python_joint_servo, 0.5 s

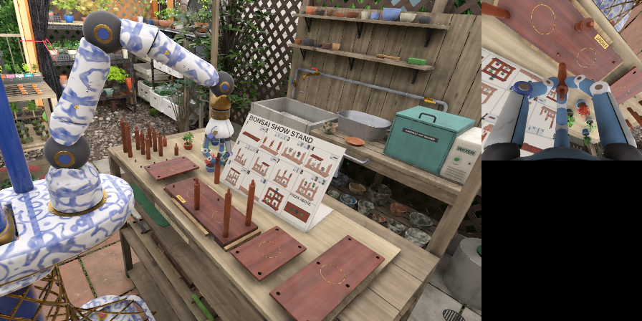R joints 20 17 -1 102 0 61 -120, 465 -161 195, 0 0 -100, -13 99 0, 13, tips 0 -13 146, 12 7 145, -13 7 145. Torso joints 579. Base. Camera -54 -847 640, 60 66 -46, 77 -64 8
arm.servo_j([0.357, 0.297, -0.024, 1.775, 0.005, 1.066, -2.088])
arm.gripper.move(0.013)
arm.move_thumb(0.000, -0.013, 0.146)
arm.move_index(0.012, 0.007, 0.145)
arm.move_middle(-0.013, 0.007, 0.145)
torso.move(0.579)
base.move(0.000, 0.000, 0.000)

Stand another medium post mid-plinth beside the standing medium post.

arm.servo_j([0.375, 0.341, -0.032, 1.757, -0.002, 1.044, -2.110])
arm.gripper.move(0.000)
arm.move_thumb(0.000, 0.001, 0.138)
arm.move_index(-0.005, -0.003, 0.134)
arm.move_middle(0.005, -0.003, 0.134)
